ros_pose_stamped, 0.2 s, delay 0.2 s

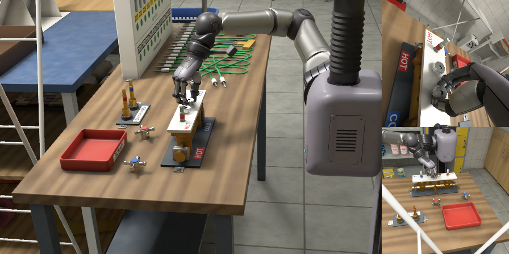R 423 -173 911, -1 -1 -100, 61 80 -1, 18, tips 13 25 104, 20 56 105, 4 56 104, -9 36 47. Base. Camera 168 1147 1495, 17 -88 -44, -99 -16 -6
pose: {position: {x: 0.4226, y: -0.1726, z: 0.9112}, orientation: {x: -0.320, y: -0.948, z: 0.005, w: 0.006}}
gripper: {position: 0.0182}
thumb: {thumb_x: 0.0134, thumb_y: 0.0252, thumb_z: 0.1038}
index: {index_x: 0.0203, index_y: 0.0562, index_z: 0.1049}
middle: {middle_x: 0.0045, middle_y: 0.0559, middle_z: 0.1044}
ring: {ring_x: -0.0091, ring_y: 0.0359, ring_z: 0.0469}
base: {forward: 0.0000, left: 0.0000, turn_left: 0.000}

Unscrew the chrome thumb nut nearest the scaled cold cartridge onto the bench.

pose: {position: {x: 0.4230, y: -0.1709, z: 0.9116}, orientation: {x: 0.219, y: -0.976, z: 0.002, w: 0.002}}
gripper: {position: 0.0035}
thumb: {thumb_x: 0.0150, thumb_y: 0.0421, thumb_z: 0.0981}
index: {index_x: 0.0183, index_y: 0.0472, index_z: 0.1019}
middle: {middle_x: 0.0054, middle_y: 0.0485, middle_z: 0.1013}
base: {forward: -0.0001, left: -0.0001, turn_left: 0.000}
